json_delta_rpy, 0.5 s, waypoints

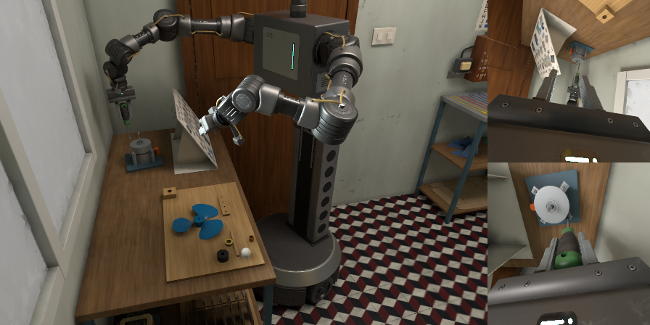R 653 -421 226, 0 0 -100, 99 -15 0, 33. L 531 114 327, 0 -78 -62, 100 0 0, 40. Base. Camera 1038 1063 842, -48 -71 -52, -82 57 -2

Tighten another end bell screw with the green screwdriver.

{"right": {"position": {"x": -1.8, "y": 1.0, "z": -4.0}, "rotation": {"roll": -0.1, "pitch": 0.1, "yaw": -63.2}, "grip": 0.18}, "left": {"position": {"x": 0.0, "y": -0.1, "z": -0.2}, "rotation": {"roll": 0.0, "pitch": 0.0, "yaw": -0.1}}, "base": {"forward": 0.1, "left": 0.0, "turn_left": 0.0}}
